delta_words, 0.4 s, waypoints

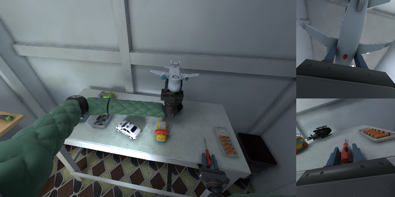R 331 672 309, 18 0 98, 98 0 -18, 42. L 122 287 491, 0 -100 0, -99 0 16, 51. Base. Head 9 39. Camera 684, 0 64 77, 100 0 0

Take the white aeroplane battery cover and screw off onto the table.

R right 4 up 60 away 21 tipnear 7 tipleft 1 close 3 L away 1 tipaway 0 close 10 B500500500 E502497
